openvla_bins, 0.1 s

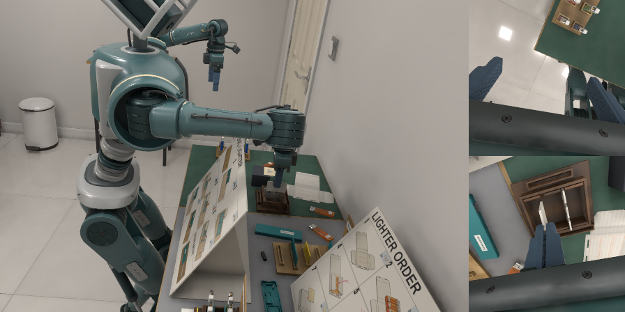R 139 88 1213, -10 88 46, 6 -45 89, 1. L -83 -285 1467, -11 88 46, 20 47 -86, 110. Base. Camera 708, 11 -88 -46

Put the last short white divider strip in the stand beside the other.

128 130 130 128 126 127 1 128 128 128 128 128 128 255 128 128 128
